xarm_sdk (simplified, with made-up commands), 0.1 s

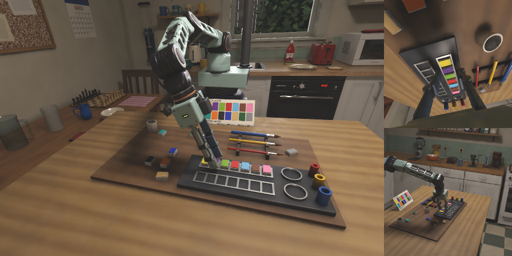R 714 130 58, -1 41 -91, -100 -2 1, 42. Base. Camera 1168 230 383, -84 -30 -45, -32 95 -4
arm.set_servo_cartesian([714.3, 130.0, 58.3, 179.7, 24.0, -88.8])
arm.set_gripper_position(258)
base.move(0.0, 0.0, 0.0)

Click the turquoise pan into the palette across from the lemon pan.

arm.set_servo_cartesian([707.4, 120.1, 77.3, 179.9, 23.6, -92.6])
base.move(-0.1, 0.2, 0.0)
